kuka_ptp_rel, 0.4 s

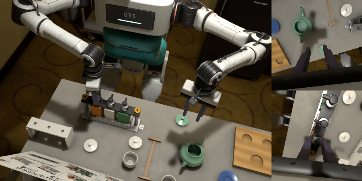R joints 110 24 -105 101 -73 80 156, 427 -69 141, 0 0 -100, 99 14 0, 31. L joints 101 62 -88 104 98 -100 -151, 440 320 182, 0 0 -100, -24 -97 0, 42. Torso joints 329. Base. Camera 1049 179 1110, -58 -8 -81, -21 98 5

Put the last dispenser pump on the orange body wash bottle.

R: PTP_REL {A1 0.48, A2 -0.10, A3 -0.60, A4 0.03, A5 0.43, A6 -0.44, A7 9.16}
R: GRIP(48.0)
